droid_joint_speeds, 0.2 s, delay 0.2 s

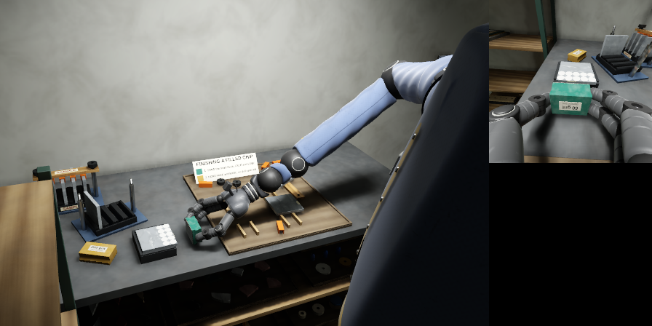R joints 62 68 -107 114 6 0 150, 683 -219 899, 53 72 -46, 81 -59 0, 60, tips 0 -42 176, 15 40 177, -15 41 178. Torso joints 830. Camera 97 611 1654, 41 -78 -46, -87 -49 5

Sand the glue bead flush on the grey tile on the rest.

[0.01, -0.13, 0.04, -0.05, -0.07, -0.09, 0.05, 0.70, 0.000, 0.000, 0.000, 0.000, 0.000, 0.000, 0.000, 0.000, 0.000, 0.000]
